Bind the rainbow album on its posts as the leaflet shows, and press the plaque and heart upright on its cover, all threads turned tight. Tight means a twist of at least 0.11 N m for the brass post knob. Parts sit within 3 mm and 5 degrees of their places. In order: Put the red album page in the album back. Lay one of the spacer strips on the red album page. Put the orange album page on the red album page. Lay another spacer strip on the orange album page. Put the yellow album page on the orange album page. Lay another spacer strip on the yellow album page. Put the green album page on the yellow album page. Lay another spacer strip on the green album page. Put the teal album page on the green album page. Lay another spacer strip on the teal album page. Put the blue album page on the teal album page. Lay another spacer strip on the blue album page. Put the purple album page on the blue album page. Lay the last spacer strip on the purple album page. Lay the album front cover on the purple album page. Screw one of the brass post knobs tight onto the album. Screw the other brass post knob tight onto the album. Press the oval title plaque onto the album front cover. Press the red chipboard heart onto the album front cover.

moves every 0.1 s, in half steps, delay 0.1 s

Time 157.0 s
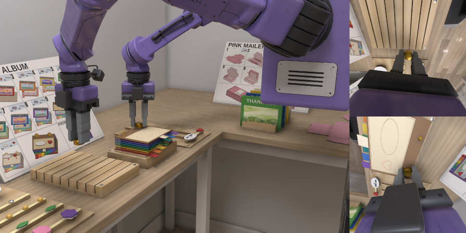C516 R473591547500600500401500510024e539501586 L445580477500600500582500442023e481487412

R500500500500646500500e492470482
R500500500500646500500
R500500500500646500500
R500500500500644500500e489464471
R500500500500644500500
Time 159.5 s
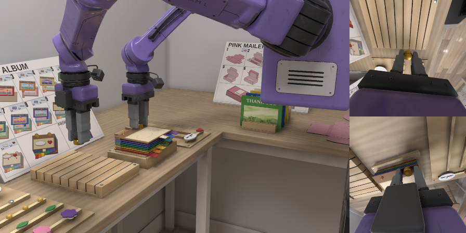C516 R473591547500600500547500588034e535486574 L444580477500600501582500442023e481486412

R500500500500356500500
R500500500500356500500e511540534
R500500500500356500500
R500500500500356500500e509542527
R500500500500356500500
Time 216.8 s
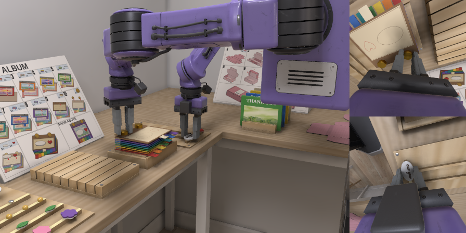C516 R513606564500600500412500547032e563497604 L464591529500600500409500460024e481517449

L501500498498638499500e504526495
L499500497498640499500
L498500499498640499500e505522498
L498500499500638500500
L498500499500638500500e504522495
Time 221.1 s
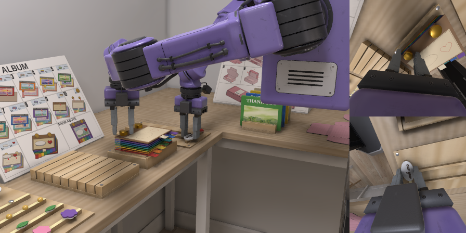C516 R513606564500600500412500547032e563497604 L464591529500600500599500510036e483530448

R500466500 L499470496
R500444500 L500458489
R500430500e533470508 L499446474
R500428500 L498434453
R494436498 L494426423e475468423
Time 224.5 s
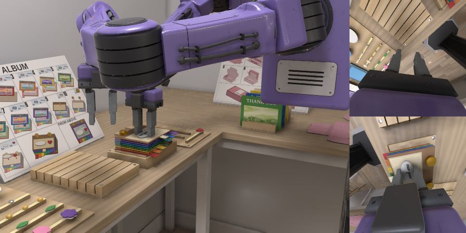C516 R479592527500600500411500546032e533494575 L460568472500600500599500510036e485519392

hold
hold
R500510500
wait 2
R500506500
R500502500
hold
R500502500500500500510
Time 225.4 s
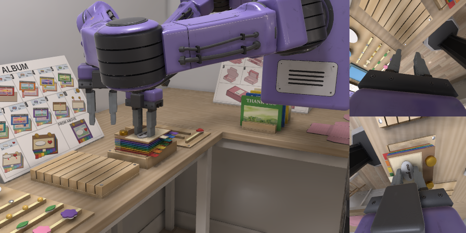C516 R479592527500600500411500546032e532494575 L460568472500600500599500510036e485519392

hold
hold
hold
R500496500
R500488500
R502478501
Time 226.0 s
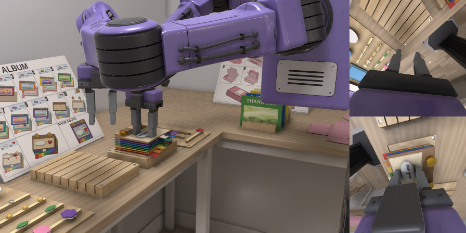C516 R479592527500600500411500546042e532494575 L460568472500600500599500510036e485519392

R507472509
R518472519500500500497
R534480542e534480542
R550490563500500500497e547486559
R565496585e563488574
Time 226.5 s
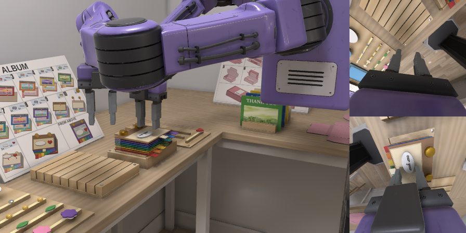C516 R483587531500600500411500546036e536490579 L460568472500600500599500510036e485519392

R575500597e578486579
R581500604e588488579
R584500603e597496578
R583500605
R583500605
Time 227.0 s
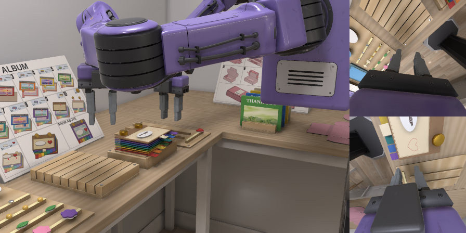C516 R499587553499600500411500546036e553487596 L460568472500600500599500510036e485520392

R583502607
R583504605e626522552
R578516596e617536542
R568532582
R550550563
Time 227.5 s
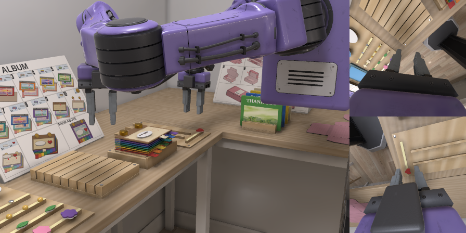C516 R517588575499600499411500546036e580491609 L460568472500600500599500510036e485520392

R532560541
R516554521
R507538509
R501520503
R502510501
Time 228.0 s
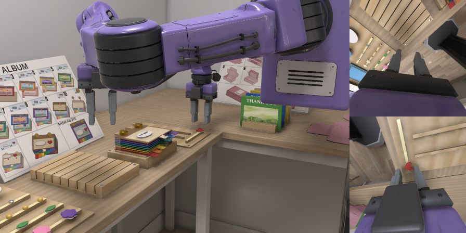C516 R522599582500600500411500546036e586497611 L460568472500600500599500510036e485519392

R502506501
hold
hold
hold
R498504499
R498512499500498500500
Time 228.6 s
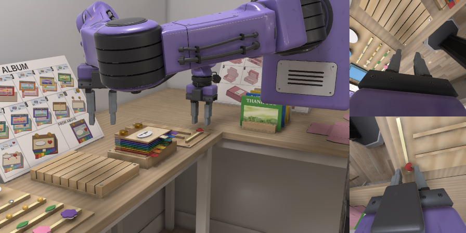C516 R523600582500600500411500546036e585497611 L460568472500600500599500510036e485519392

R500522500
R500528500
R500526500
R500520500
R500512500
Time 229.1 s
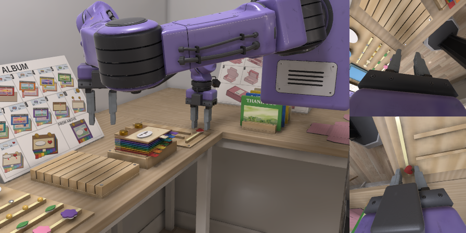C516 R522604582500600500411500546036e582498611 L460568472500600500599500510036e485520392

R500506500500500500464e503506503
hold
hold
hold
hold
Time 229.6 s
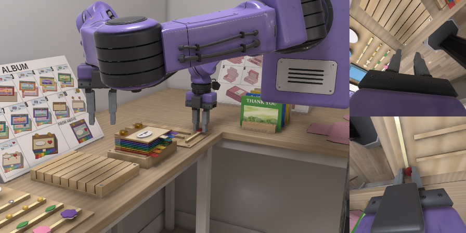C516 R522606582500600500411500545022e582499611 L460568472500600500599500510036e485519392

hold
R500498500
R500488500
R500476500
R496456501
R490440498
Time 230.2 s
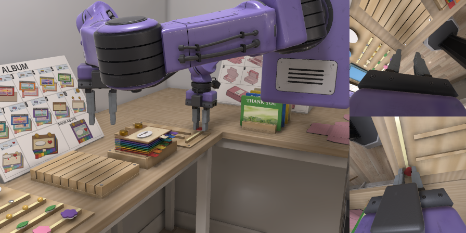C516 R522604582500600500411500545022e583499611 L460568472500600500599500510036e485519392

R475424487
R460422469500500500500
R440434438e436460477
R422452410e398460463
R407474388e369468446
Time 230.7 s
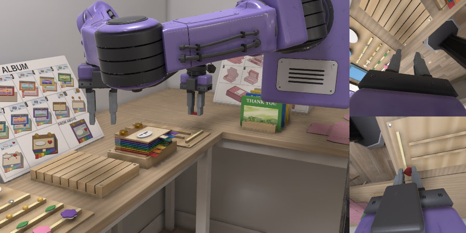C516 R516589578500600500411500546022e581492609 L460568472500600500599500510036e485519392

R399488374e359478432
R400500370e363490421
R405502374e379502418
R420504392e404508425
R437508415e428516440
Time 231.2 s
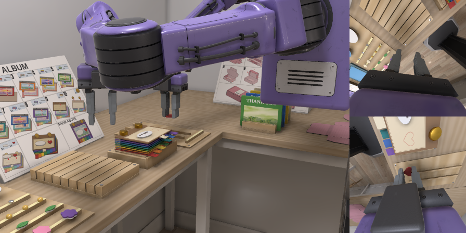C516 R495586552501600501411500545022e552487594 L460568472500600500599500510036e485519392

R461512450
R479514475
R494514494
R498510499
hold
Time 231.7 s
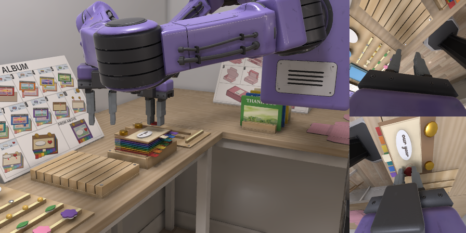C516 R486588540500600500411500546022e541489586 L460568472500600500599500510036e485519392

hold
hold
hold
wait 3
R498502499
R497506501
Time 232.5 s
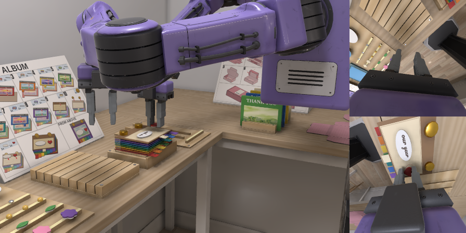C516 R486589540500600500411500546022e541490586 L460568472500600500599500510036e485519392

R497510501
R500514500
R500516500
R500516500
R500514500
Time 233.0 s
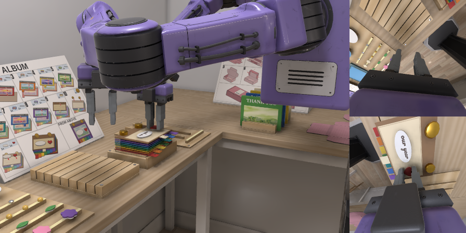C516 R486591540500600500411500545022e540491585 L460568472500600500599500510036e485519392

R500510500
hold
hold
hold
R500504500
R500502500
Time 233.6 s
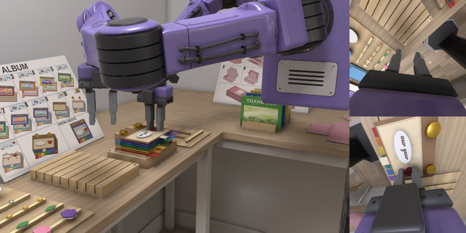C516 R486592540500600500411500546022e540492585 L460568472500600500599500510036e485519392

hold
R500502500500502500510
hold
hold
hold
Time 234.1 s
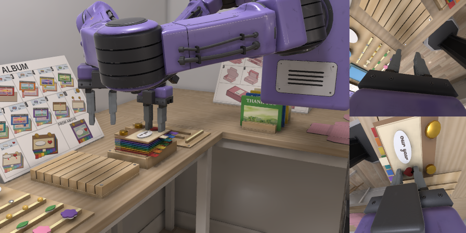C516 R486593540500600500411500546032e540492585 L460568472500600500599500510036e485520392

R500496500
R500488500
R501476503
R507460509
R516446521e534472525
R533432544e557464542
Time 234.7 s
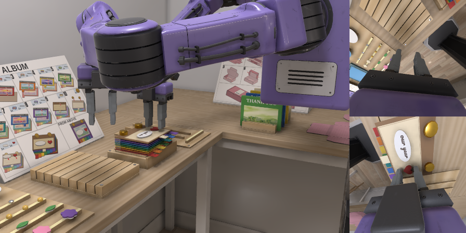C516 R486589540500600500411500546032e541489586 L460568472500600500599500510036e485519392

R546420566e578460554
R562416588e604460565
R572420601e620474569
R578440607
R580462608
